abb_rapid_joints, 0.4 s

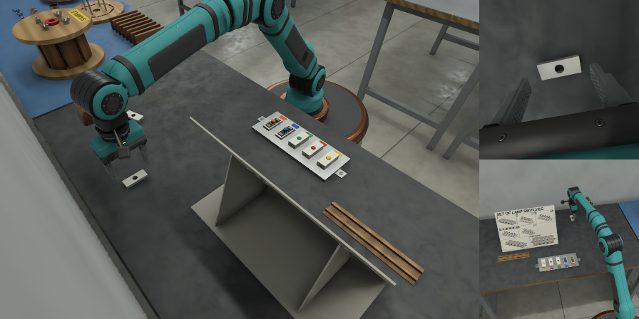R joints -19 36 60 0 84 99, 952 299 50, 0 0 -100, 99 16 0, 78. Base. Camera 987 883 636, -35 -57 -74, -84 54 -1
MoveAbsJ [-18.5,36.1,60.0,0.1,83.8,99.2], vmax, fine, tool0;
g_MoveTo 77.6;
Set_base [0.0,0.0,0.0];

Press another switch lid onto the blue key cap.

MoveAbsJ [-18.6,36.2,61.2,0.0,82.4,99.1], vmax, fine, tool0;
